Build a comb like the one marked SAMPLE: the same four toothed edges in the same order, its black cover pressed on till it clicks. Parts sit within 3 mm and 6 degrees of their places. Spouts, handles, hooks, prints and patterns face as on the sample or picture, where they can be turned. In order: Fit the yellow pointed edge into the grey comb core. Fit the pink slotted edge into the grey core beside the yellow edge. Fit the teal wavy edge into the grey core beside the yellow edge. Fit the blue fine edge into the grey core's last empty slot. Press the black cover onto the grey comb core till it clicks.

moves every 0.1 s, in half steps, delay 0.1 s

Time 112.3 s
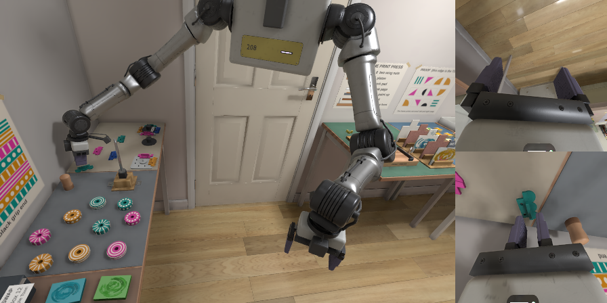C533 R359650439486599490560500420020e418570495 L560624331500600500593500464094e614580392

hold
R500500500
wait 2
R502508502500502500500
R501514506
R501522504500502500500
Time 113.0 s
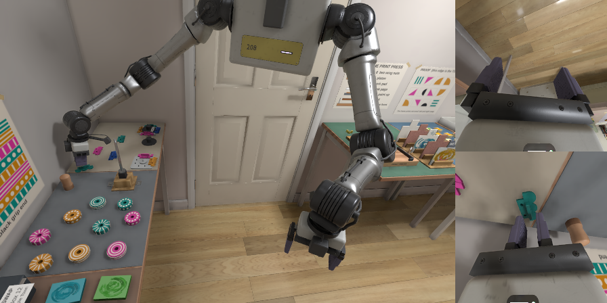C533 R359651439486599490559500419020e418570495 L560624331500600500593500464094e614580392

R502524502500502500494
R502522500
R500516500
hold
hold
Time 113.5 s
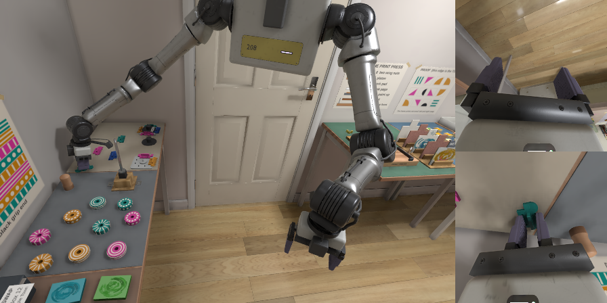C533 R360657440486599490558500419020e420572492 L561624331500600500593500464094e614580392

hold
R500500502500500500486
hold
hold
hold
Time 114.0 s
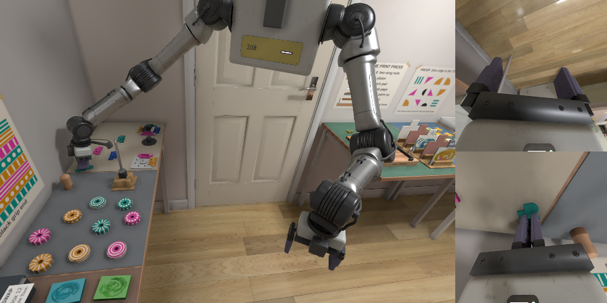C533 R360657440486599490558500419004e420572492 L561624331500600500593500464094e614580392

hold
hold
R500488500
R500476500
R508464501500504500500
R526460501500508500500
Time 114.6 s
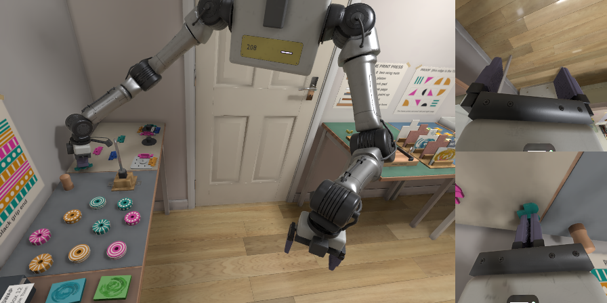C533 R360652440486598490557500418004e419571496 L560624331500600500593500464094e614580392

R558468505500514500500
R590484509500522500500
R615496512500530498500
R629502512500534498500e530512564
R633502513500534500500
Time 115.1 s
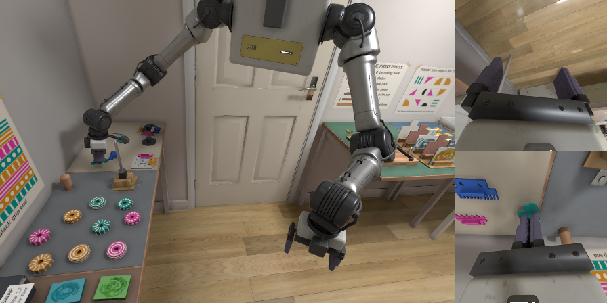C533 R381647442484598493541501409004e421571511 L561624331500600500593500464094e614580392

R631502512500534500500
R624504511498532498500
R608508510500528498500
R580514506500522500500
R554518503500514500500
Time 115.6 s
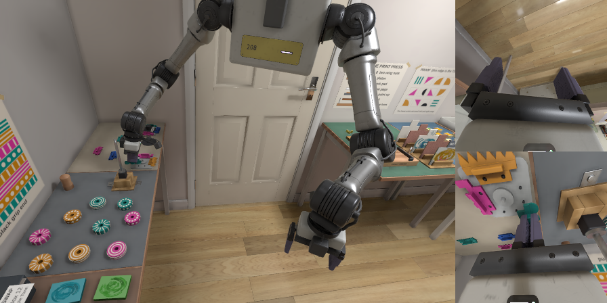C533 R414649446483598498512500401004e435579523 L561624331500600500593500464094e614580392

R528516503
R510510501500502500500
hold
hold
hold
hold
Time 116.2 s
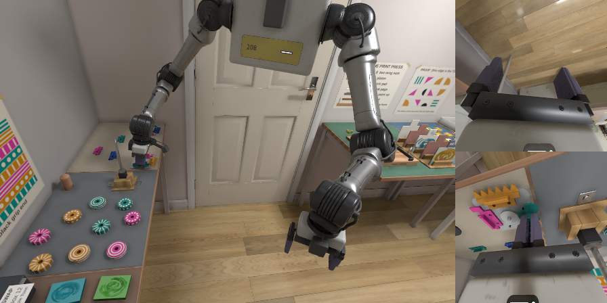C533 R418651446483598499509500400004e438581524 L560624331500600500593500464094e614580392

hold
R498506500500502500500
R498510500
R500512498500502500500
R500512500
R500512500
R498510500
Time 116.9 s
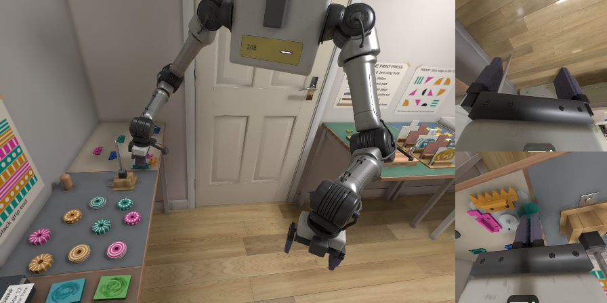C533 R417654446483598499508500400004e439582523 L561624331500600500593500464094e614580392

R500508500
R500506500
hold
hold
R500500500500500500510
R500500500500500500509
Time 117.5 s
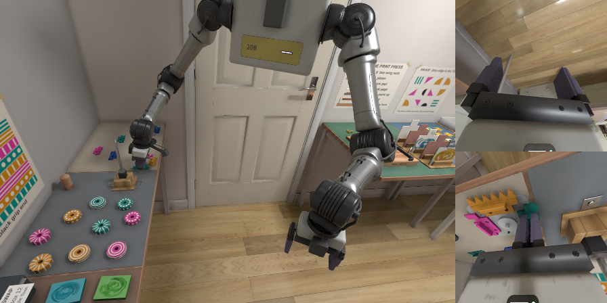C533 R417656446483598499508500400004e439583522 L561624331500600500593500464094e614580392

hold
hold
hold
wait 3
R500490500500500500507
R500478502
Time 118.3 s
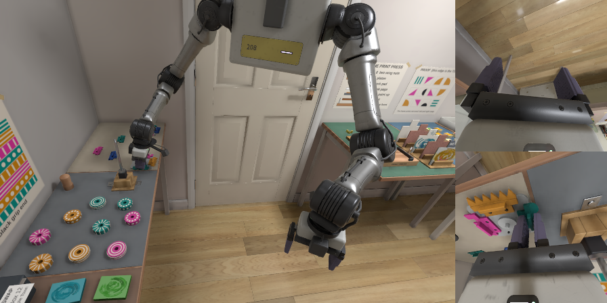C533 R417656446483598499508500400013e439583522 L561624331500600500593500464094e614580392

R494468503500494498500
R485466506500482498500
R468476514500460496500
R451490524501438494500
R437498532503420492500
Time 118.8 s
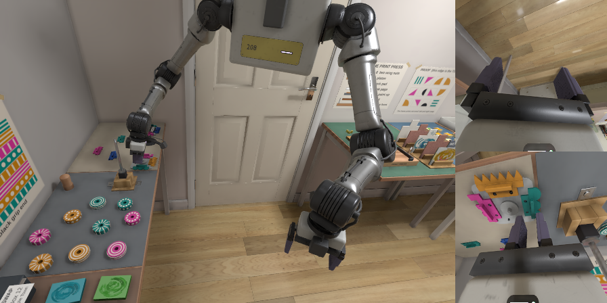C533 R414649447485599497522500403020e433577525 L561624331500600500593500464094e614580392

R431498536505410493500
R429498537507408493500
R429500537507408493500
R429500537507406495500
R429500537508408497500
